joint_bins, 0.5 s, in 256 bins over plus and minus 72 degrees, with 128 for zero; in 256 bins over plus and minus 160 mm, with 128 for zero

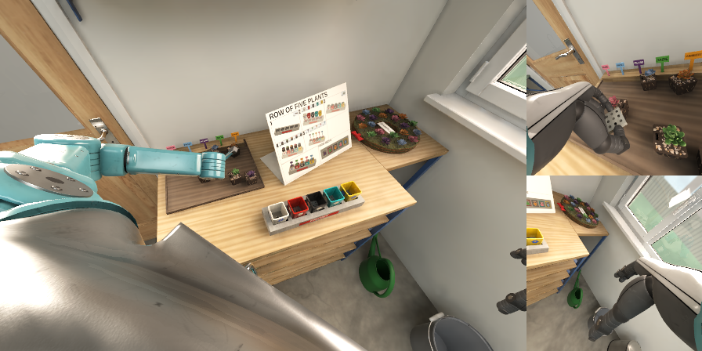R joints 25 50 -16 144 35 -113 61, 369 -291 293, 0 0 -100, 95 -31 0, 96, tips 15 -12 123, 21 106 124, 4 106 125. L joints 27 66 -61 113 20 -92 152, 370 444 91, 31 2 -95, 7 -100 0, 19, tips 17 -23 106, 17 -69 108, 6 -45 65. Torso joints 466. Base. Head 32 52. Camera 90 40 656, 53 33 -78, 53 -85 0

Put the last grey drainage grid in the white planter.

128 128 128 128 128 128 128 255 128 128 128 128 128 128 128 128 128 132 114 116 142 111 122 114 43 128 129 128 127 127 128 128 129 129 128 128 128 128 128 128
